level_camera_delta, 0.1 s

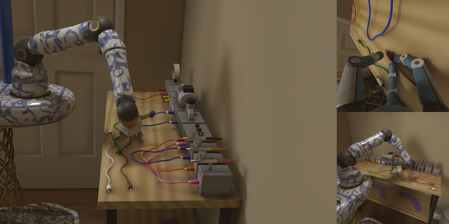R -105 644 1468, 2 64 77, -4 77 -64, 22, tips 0 -32 146, 11 5 146, -12 5 146. Base. Camera 660, 2 35 94, 100 -6 0

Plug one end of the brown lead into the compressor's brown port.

R500501501500500500508i504510503m500507502 B500500500
